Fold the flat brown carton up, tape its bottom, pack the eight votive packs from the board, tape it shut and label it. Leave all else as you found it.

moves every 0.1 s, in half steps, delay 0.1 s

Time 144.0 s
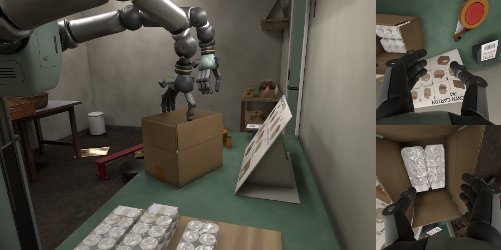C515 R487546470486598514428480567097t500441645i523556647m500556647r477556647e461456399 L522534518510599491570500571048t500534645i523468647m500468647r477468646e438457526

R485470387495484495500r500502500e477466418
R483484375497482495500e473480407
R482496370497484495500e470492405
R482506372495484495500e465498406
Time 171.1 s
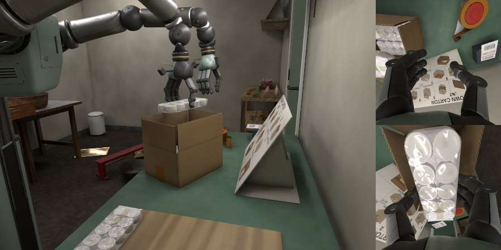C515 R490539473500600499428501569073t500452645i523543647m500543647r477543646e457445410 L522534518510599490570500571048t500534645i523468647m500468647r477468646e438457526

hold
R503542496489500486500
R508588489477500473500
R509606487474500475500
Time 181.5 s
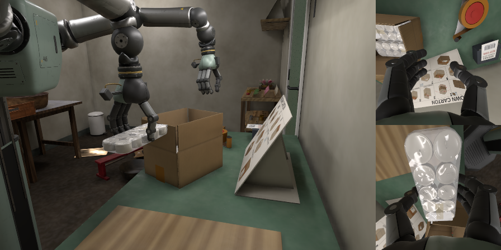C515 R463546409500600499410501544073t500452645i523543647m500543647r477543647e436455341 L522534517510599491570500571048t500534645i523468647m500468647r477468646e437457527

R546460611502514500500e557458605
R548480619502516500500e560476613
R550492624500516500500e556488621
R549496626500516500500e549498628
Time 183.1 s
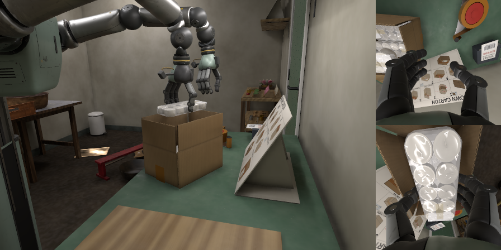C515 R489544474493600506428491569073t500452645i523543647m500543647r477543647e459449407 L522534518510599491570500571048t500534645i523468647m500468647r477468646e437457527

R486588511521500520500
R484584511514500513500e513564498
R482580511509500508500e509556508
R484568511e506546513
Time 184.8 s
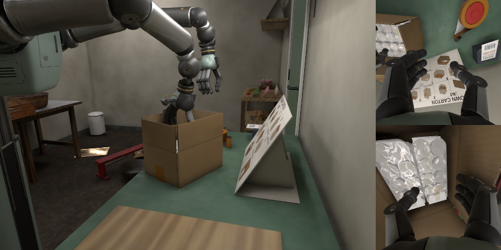C515 R486561477479596520431471566076t500450645i523544647m500544647r477544647e464467402 L522534517510599491570500571048t500534645i523468647m500468647r477468646e437456527

R495414475499484496500t500490500i500511500m500512500r500512500 L488502498500498500500
R488436465500474492500t500488500i500512500m500512500r500512500e485446483 L487502495
R482460456500462490500t500489500i500511500m500511500r500511500 L483504491500498500500
R477478449500456488500 L482504488498496500500
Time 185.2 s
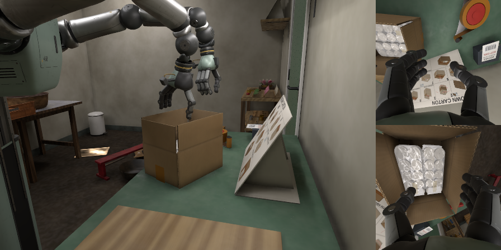C515 R485544471481597517420475555100t500440645i523557647m500558647r477557647e461454397 L521534516510599491570500572048t500534645i523468647m500468647r477468646e437456528

R474488446501452486500 L482504488498496500500
R472494444501450486500t500499500 L481506490500496500500
R472494444501450486500 L481506490500496500500
R472494444501450486500 L482506488500496500500
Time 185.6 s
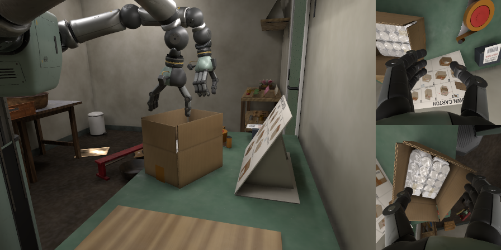C515 R480542458486598512404484521109t500435645i523562647m500563647r477562647e458447387 L518535514510599491567500574048t500534645i523468647m500468647r477468646e436455533

R473494442501450486500 L482506488500496500500
R472492444501452486500e476474455 L482504488500496500500
R472492444501452486500 L482504488500496500500
R472494444501450486500 L481504490498496500500
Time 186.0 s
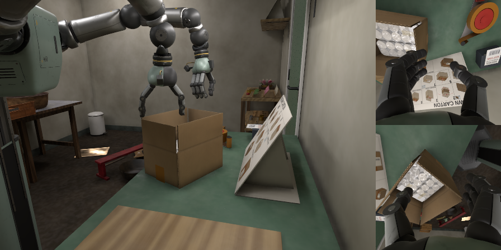C515 R474541446494599509402495483109t500435645i523562647m500563647r477562647e452442376 L515537511511599491565500576048t500534645i523468647m500468647r477468646e435454537

R472494444501450486500 L481506490498496500500
R473494442501450484500 L484504489500496500500
R472494444501452484500 L484504489500496500500
R471494441501450486500e468522433 L482504488500496500500
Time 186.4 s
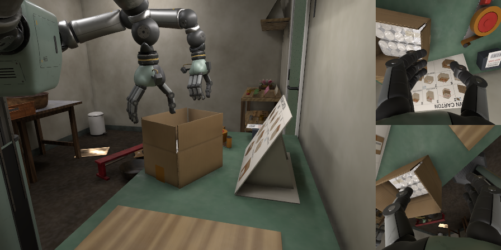C515 R469540433502600509415506448110t500435645i523562647m500563647r477562647e445440363 L512538509511599491563500578048t500534645i523468647m500468647r477468646e434455540

R473492442499450485500e465528430 L481504490500496500500
R474494446499454485500e461524436 L483504491500496500500
R482496468500472492500e475512463
L494500499
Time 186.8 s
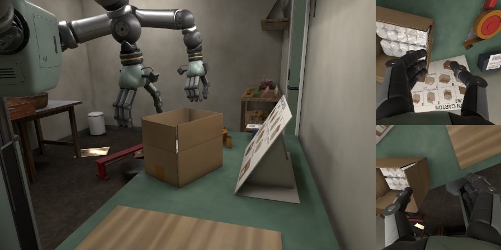C515 R463539421509599511439514422110t500435645i523562647m500563647r477562647e436445347 L509539506511599492560500580048t500534645i523468647m500468647r477468646e433455543

hold
hold
R497498504500500500500
hold
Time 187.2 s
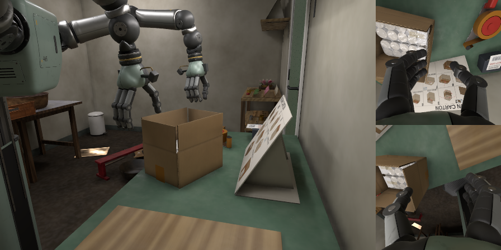C515 R463539421509599511440514421110t500435645i523562647m500563647r477562647e435445346 L509539507511599492560500580048t500534645i523468647m500468647r477468646e433455543

L496496501
L497498504
hold
L497500504
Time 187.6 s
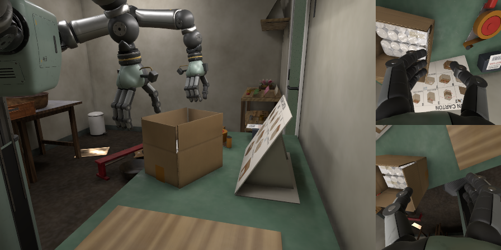C515 R463539421509599511440514421110t500435645i523562647m500563647r477562647e435445346 L509539507511599492560500580048t500534645i523468647m500468647r477468646e433455543

hold
hold
B501504498
B503515492
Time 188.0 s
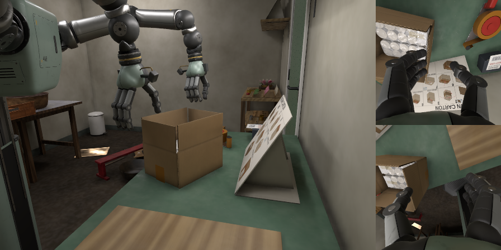C515 R463539421509599511440514421110t500435645i523562647m500563647r477562647e435445346 L509539507511599492560500580048t500534645i523468647m500468647r477468646e433455543

B507530485
B511543478
B512550475
B513552474
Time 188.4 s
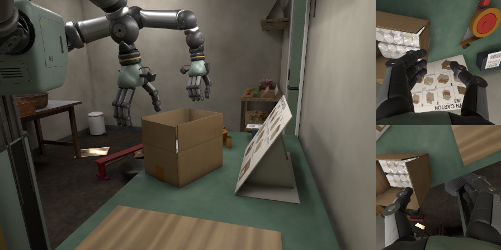C515 R462539429510599511436515424110t500435645i523562647m500563647r477562647e432445355 L512539513511599491565500576048t500534645i523468647m500468647r477468646e437455552

B512548475
R498500489 B509539479
B505524487
hold
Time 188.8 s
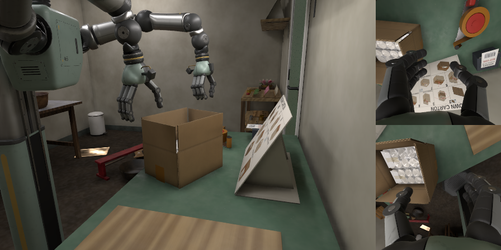C515 R461539443510599510431514429110t500435645i523562647m500563647r477562647e424445369 L516540523510599490570500572048t500534645i523468647m500468647r477468646e445455566

hold
hold
hold
hold
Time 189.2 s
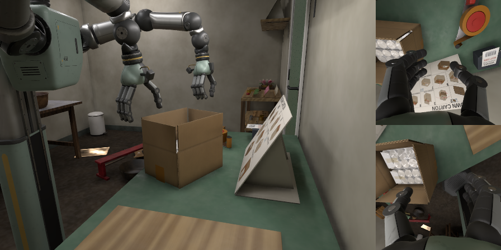C515 R460539441510599510431515429110t500435645i523562647m500563647r477562647e423445371 L516539521510599491570500572048t500534645i523468647m500468647r477468646e446455567

hold
hold
hold
hold
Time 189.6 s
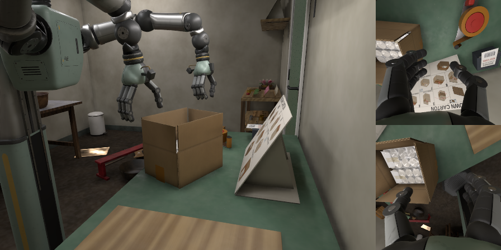C515 R461539442510599510431514429110t500435645i523562647m500563647r477562647e424445371 L517539522510599490570500572048t500534645i523468647m500468647r477468646e446455567

R533502529 L515508466495500503500
R568510558 L533522435490502508500
R571534556 L529546436492502509500
R553556543 L514562450495502505500
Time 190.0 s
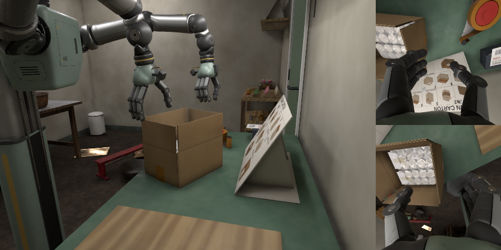C515 R470541450510599510431514429110t500435645i523562647m500563647r477563647e431444378 L521543513506599486570506571048t500534645i523468647m500468647r477468646e448459557

R531560530500500500500e545524543 L490564459
R516556523e536524535 L468556463
R510534520 L458538465498500500500
R512514521 L454526463496500501500
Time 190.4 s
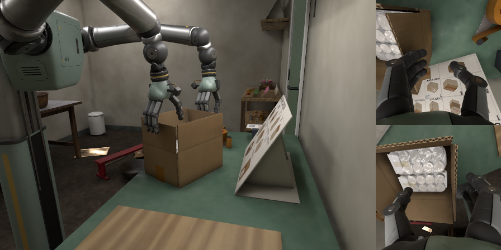C515 R477554456509599510431513429110t500435645i523562647m500563647r477563647e441448388 L518557503504599484570509570047t500534645i523468647m500468647r477469646e450468549

R520506524 L457528461493500507500
R525508527 L460540464488502512500
R527516530 L472550474483504515500i500497500m500498500
R529526530498500500500 L483556484480504519500
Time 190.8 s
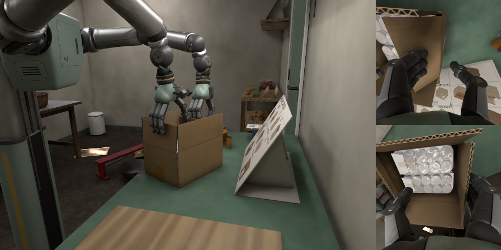C515 R482556461509599510431513429111t500435645i523563647m500564647r477565646e445450394 L511563495497597477570518569046t500534645i523472646m500470646r477468646e451472551

R528540526495500503500 L491554496482504517500i500494501
R527550519493500505500m500496501r500495501 L498546502485504515500i500494502
R520550512489500504500r500494501 L501530504490502508500i500494502
R513544505487500506500i500496501m500495501r500494501 L500514502493502503500m500501500
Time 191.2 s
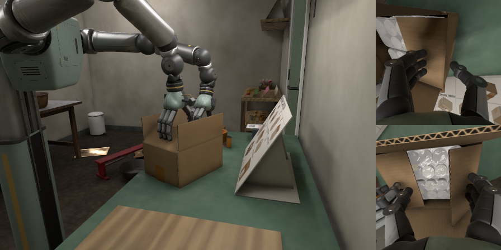C515 R488565465505600505430507428113t500435645i523565646m500566646r477566646e451455404 L509573494484593466568536564048t500534645i523468646m500468646r477468646e450483542

R506532501489500502500m500495501r500494502
R502520498494500499500
Rm500496501r500494502 Li500500501
Ri500499500 Li500501501
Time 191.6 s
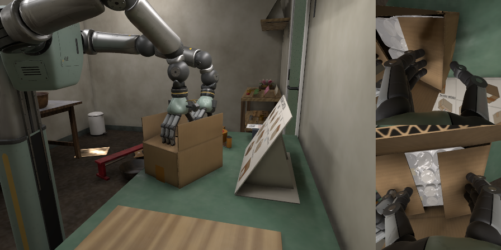C515 R489570466501600497430499428110t500435645i523562647m500563646r477564646e455458413 L509574494483592464568538563048t500534645i523465647m500468646r477468646e450485540

Ri500501500 Li500502501
hold
Rr500494501 L499494506i500503500
L505458529505498493500
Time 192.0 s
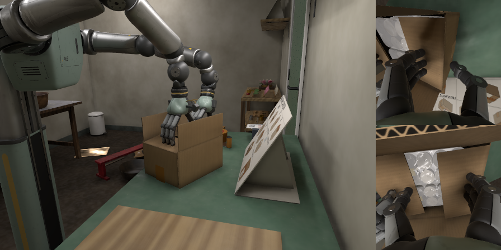C515 R489570466501600497430499429109t500435645i523563647m500562647r477564646e455458414 L509574494483592464568538563047t500534645i523465647m500468646r477468646e450485540

Rm500498500 L507418556509496487500i500504499
R500504500m500499500 L499402571509496485500e499422612
R504504503 L480412572511498484500i500501499e487432618
R505504507r500494502 L456432569511498484500e474454623
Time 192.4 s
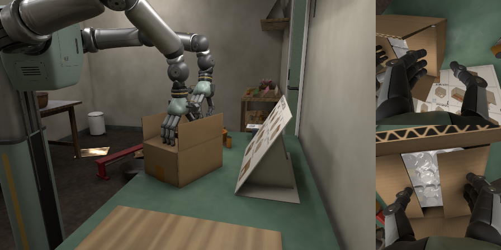C515 R490570466502600497430499428109t500435645i523563647m500562646r477564646e455458413 L511557506493595469570527566047t500534645i523468647m500468646r477468646e450473558

R506504509t500500499 L438446566509496483500e464468625
R506504511m500498501 L421462550508496481500e458482614
R506504509r500491502 L405474529506498481500
R503504507 L394490502503498482500
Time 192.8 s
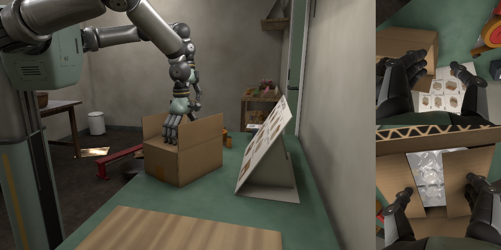C515 R491570467502600497430499428110t500436645i523563647m500563646r477566646e456458415 L497547518508597476570511570047t500534645i523469646m500468646r477468646e443465586

Rr500490502 L385500476499498482500
Rr500490502 L389510452499498484500
L407520435498498487500e511506484
L432528418499500494500
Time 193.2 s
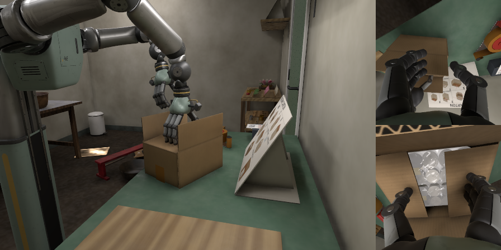C515 R491570468502600497430500428109t500435644i523563647m500562647r477564646e456458416 L474547513523595477570501572047t500534645i523469646m500468646r477468646e436466598

Rr500490502 L459530407500500498500
Rt500500501 L485524408
L503514413
R498502498m500501500 L516506426
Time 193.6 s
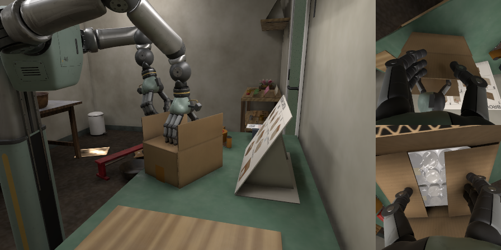C515 R491570468502600498430500428109t500435645i523563647m500562647r477563647e456459416 L467553493525594477569500572047t500534645i523469646m500468646r477468646e444469583

R498498500 L529504436
R500478500500500500500 L530504449498500498500
R501450496502500502500r500497501e491468494 L528506463r500495501
R505418493504500503500r500505499e484450489 L519504477r500494501
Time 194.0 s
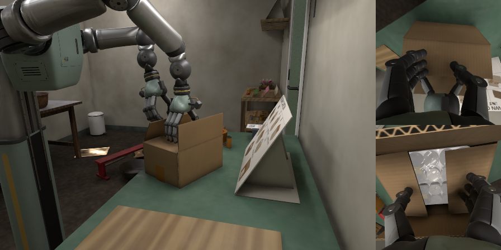C515 R492567469502600498431500428109t500435645i523563647m500563647r477555648e456458416 L472554481524594477570500572047t500534645i523469646m500468646r477471646e449470569

R514396490504500503500r500507499 Lr500496501
R530398481503500505500r500507499 L502504498r500498501
R549418469505500507500r500504499 Lr500498502
R571448450507500507500
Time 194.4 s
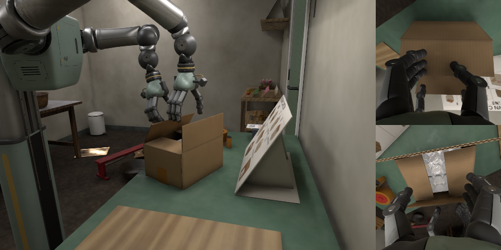C515 R497546465499600501430500428110t500435645i523563647m500563647r477561647e451446412 L474555479525594476570500572047t500534645i523469646m500468646r477468646e449471566

R586476433508500510500
R589500430508500510500e523538531 L502502500
R583520441509500508500
R559544469507500505500
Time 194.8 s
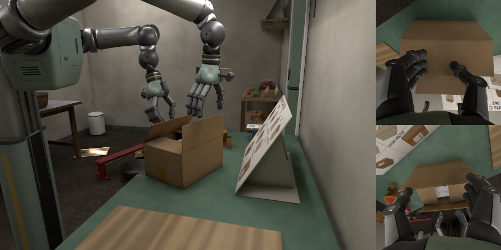C515 R515542452492599508430500428109t500435645i523563647m500563647r477562647e453448415 L474555478525594476570500572047t500534645i523469646m500468646r477468647e449471566

R533564500504500503500
R503562527504500503500e519564536
R481540543505500505500
R466518550509500508500 L500502500
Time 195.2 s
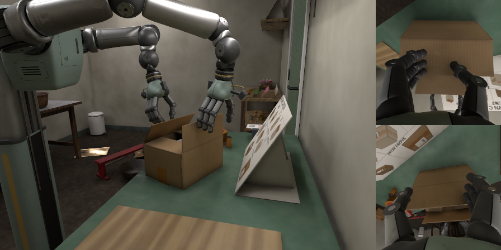C515 R521554453488599512431500428109t500435645i523563647m500563647r477563647e458461424 L474555478525594476570500572047t500534645i523469646m500468646r477467647e449471566

R455506556512500512500 L500504500
R447508561513502515500 L505512497r500498501
R438518569513504515500 L516524491
R431526570r500504500 L528540483498496498500r500494504
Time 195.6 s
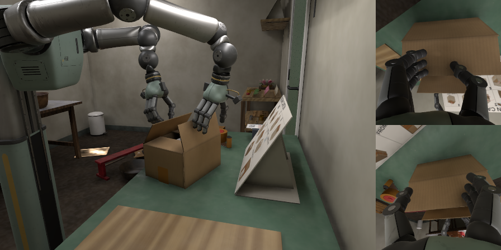C515 R516556461482597517434501425109t500435645i523563647m500563647r477558647e458463424 L473556479523594476572500570047t500534645i523469646m500468646r477472643e449471567

R496498501500500500500r500506500 L498498502500500500500r500494505
R503498496r500506501
Rr500506500 L495496505504500503500r500493504
R494502499502512500500 L482486511
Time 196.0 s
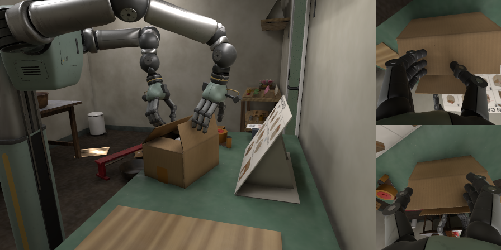C515 R515556462481597516438501421109t500435645i523563647m500563647r477564647e459463427 L475557478524594474571501570047t500534645i523469646m500468646r477468647e449473567

hold
hold
R490500510502502502500 L500500498502494500500r500498501
R484500521503498505500r500502499 L501500494502486500500r500499500
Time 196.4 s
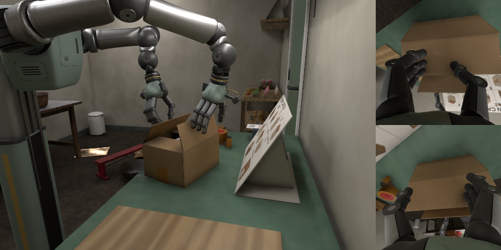C515 R516556462482597517436502423110t500435645i523563647m500563647r477564647e458463425 L473555479523594475571501570048t500534645i523469646m500468646r477465648e449471568

R480500529503496507500 L502498492500482500500
R480500529503496507500 L503498493500482498500r500500499
R479500533505498507500r500497501 L505500493502484498500r500501499
R477502532505498507500r500495501 L505502493502486498500
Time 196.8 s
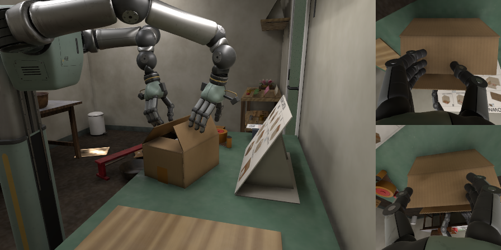C515 R513556467477596518440501420109t500435645i523563647m500563647r477569645e459464429 L473556477526594479563500578048t500534645i523469646m500468646r477465648e450471564

R477508526r500493502 L509508494500488498500r500502500
R475514522501502504500r500491502 L511514494
R474516519r500490502 L514520492500496500500r500502500
R474518517502502502500r500490502 L516522493
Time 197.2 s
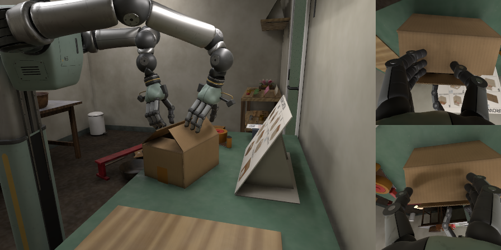C515 R509558471473594519442500419109t500435645i523563647m500563647r477568645e459465431 L475558475527594481558500582048t500534645i523469646m500468646r477466647e450473560

R484514511r500490502 L511516498r500502500
R491506506 Lr500502500
R495500505r500491503 L501502504
Rr500491503 Lr500503500
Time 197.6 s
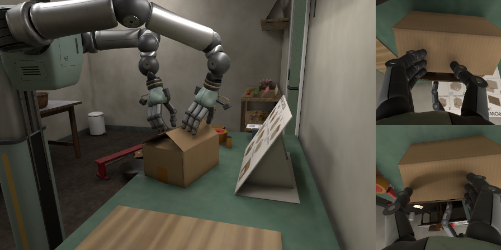C515 R506560473472594520442499419110t500435645i523563647m500563647r477564646e459466430 L477560474527594481558500582048t500534645i523469646m500468646r477467647e450475558

hold
Rr500491502
L501502504
R486504510496502491500r500492501 L499518506500498498500r500503500
R474508519489502482500 L498538508497498495500r500504500
